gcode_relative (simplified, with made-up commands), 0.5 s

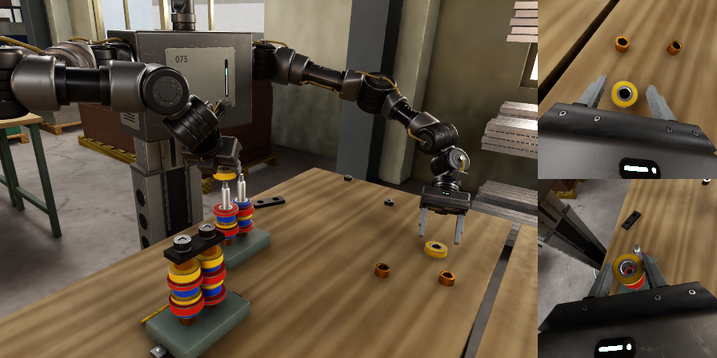R 370 -108 225, -40 63 -67, 84 54 0, 51. L 713 290 51, 30 -68 -67, -92 -40 0, 70. Base. Camera 1010 -574 518, -67 64 -37, 68 73 2

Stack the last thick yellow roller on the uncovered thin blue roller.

T1 G91 G1 X-1.5 Y-0.1 Z-9.8 A0.0 B0.0 C0.0 S41.5
T2 G91 G1 X-0.6 Y0.7 Z-10.0
